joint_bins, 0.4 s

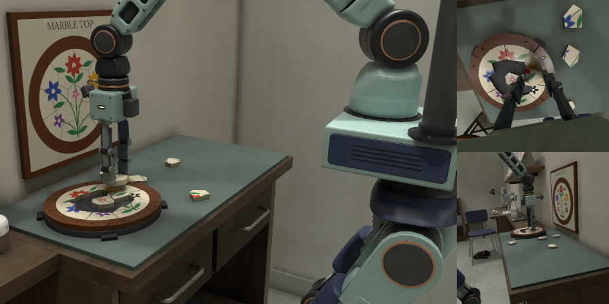R joints -25 49 -8 91 9 41 7, 546 181 83, 0 0 -100, 11 -99 1, 47. Torso joints 368. Base. Camera -116 1009 468, 41 -86 -31, -90 -44 4

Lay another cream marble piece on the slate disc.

122 145 130 100 126 139 132 76 128 128 128 128
